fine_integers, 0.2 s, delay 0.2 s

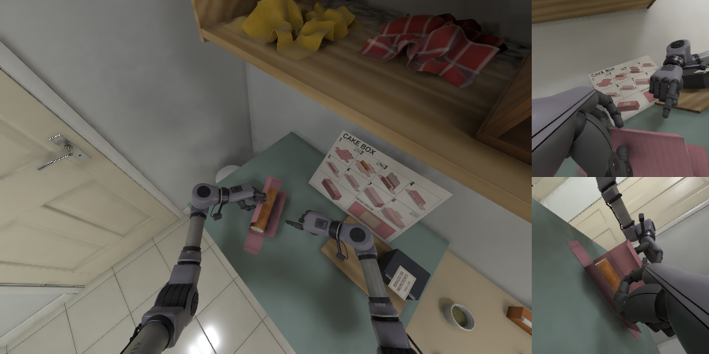R 462 -147 73, 43 25 -87, 18 92 35, 0, tips 32 78 94, 26 110 122, 5 40 64, -11 37 59, -27 36 55. L 524 27 122, -9 -56 -82, -43 77 -48, 15, tips 14 -26 109, 23 -66 110, 5 -44 74, -11 -40 66, -27 -38 60. Base. Head 0 57. Camera 230 0 786, 54 0 -84, 0 -100 0
46195,-14728,7291,3508,26743,4350,0,3243,7795,9413,2647,11035,12152,500,4041,6396,-1120,3725,5874,-2688,3638,5464,52376,2675,12224,5800,-27508,8188,1451,1413,-2552,10888,2262,-6624,11029,500,-4383,7416,-1130,-4005,6588,-2703,-3758,5956,0,0,0,-10,9993

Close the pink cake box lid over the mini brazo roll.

46161,-14747,7282,3508,26742,4346,0,3279,7815,9458,2666,11053,12149,500,3984,6463,-1099,3729,5866,-2693,3572,5511,52447,2547,13344,6574,-26617,10765,1085,1598,-2774,10910,2263,-6278,10877,500,-4383,7452,-1150,-4004,6598,-2733,-3757,5891,-2,6,-1,-19,10006
